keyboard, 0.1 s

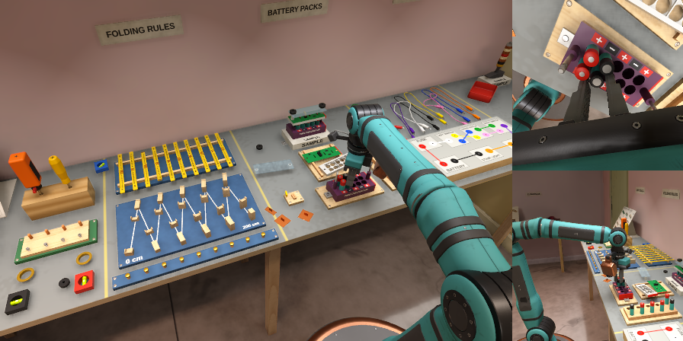R 287 729 761, 0 100 0, 42 0 91, 22. Camera 809, -1 67 74, 100 2 0

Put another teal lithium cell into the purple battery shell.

> r7 z9
